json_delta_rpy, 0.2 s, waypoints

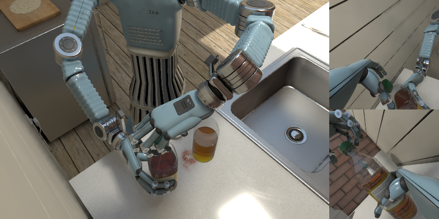R 635 220 89, -32 94 -14, 95 33 0, 79, tips 16 40 128, 24 135 128, 6 136 128, -11 137 123, -27 140 106. L 648 211 278, -1 0 -100, -54 84 0, 94, tips 16 -33 129, 25 -144 130, 7 -143 130, -15 -113 126, -21 -86 115. Camera 994 320 867, -58 -17 -80, -24 97 -3

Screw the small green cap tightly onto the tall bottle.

{"right": {"position": {"x": -0.5, "y": 0.3, "z": 0.4}, "rotation": {"roll": -0.2, "pitch": 0.2, "yaw": 0.2}, "grip": 0.59, "thumb": {"thumb_x": 0.3, "thumb_y": 9.5, "thumb_z": 0.7}, "index": {"index_x": -0.4, "index_y": -9.9, "index_z": 0.5}, "middle": {"middle_x": -0.4, "middle_y": -4.9, "middle_z": -0.7}, "ring": {"ring_x": -0.4, "ring_y": -3.1, "ring_z": 0.1}, "little": {"little_x": 0.1, "little_y": -1.7, "little_z": 1.3}}, "left": {"position": {"x": -0.1, "y": 0.4, "z": 0.2}, "grip": 1.00, "thumb": {"thumb_x": 1.0, "thumb_y": 11.0, "thumb_z": -3.0}, "index": {"index_x": 0.0, "index_y": -12.0, "index_z": -3.0}, "middle": {"middle_x": -0.7, "middle_y": -12.6, "middle_z": -2.9}, "ring": {"ring_x": 3.0, "ring_y": -34.0, "ring_z": -1.0}, "little": {"little_x": -7.0, "little_y": -65.0, "little_z": -8.0}}}
